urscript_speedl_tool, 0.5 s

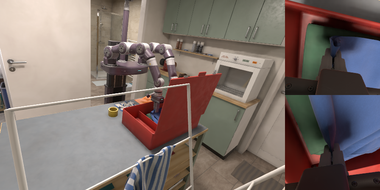R 178 525 997, 7 100 -7, 60 -9 -79, 7. L 327 522 1115, 15 99 1, 64 -9 -76, 8. Base. Camera 1462, 5 38 92, 99 -13 0

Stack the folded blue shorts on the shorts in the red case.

speedl(in_tool([0.001, -0.035, 0.009, 0.03, 0.00, 0.00]), a=5) # right
rq_move(244) # right
speedl(in_tool([0.001, -0.034, 0.011, 0.04, -0.01, 0.01]), a=5) # left
rq_move(240) # left
set_base([0.000, 0.000, 0.000])
